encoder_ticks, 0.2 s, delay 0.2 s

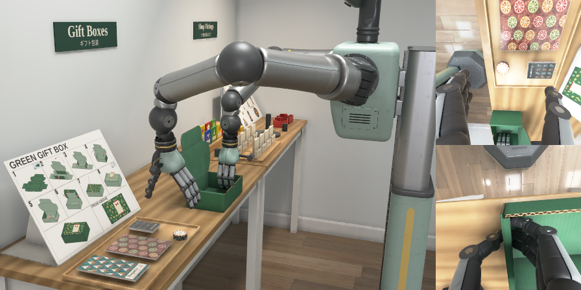R joints 93 20 -121 95 -60 0 74, 509 -102 807, 1 0 -100, -1 100 0, 7, tips 0 -12 143, 23 12 146, 0 12 145, -23 12 145. L joints 109 53 -124 93 -68 17 -55, 536 354 913, -4 -12 -99, 100 -7 -3, 126, tips 0 76 145, 23 -74 147, 0 -74 147, -23 -74 147. Torso joints 740. Base. Camera -15 1545 1408, 32 -91 -25, -94 -33 2
3108,2277,677,3129,1364,2048,2888,7,0,-12,143,23,12,146,0,12,145,-23,12,145,3283,2650,633,3104,1279,2237,1420,126,0,76,145,23,-74,147,0,-74,147,-23,-74,147,740,0,0,2048

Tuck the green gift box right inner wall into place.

3133,2286,691,3153,1342,2061,2901,9,0,-14,143,23,15,146,0,14,145,-23,14,145,3228,2629,618,2906,1279,2224,1304,126,0,76,145,23,-73,147,0,-74,147,-23,-73,147,739,0,0,2048
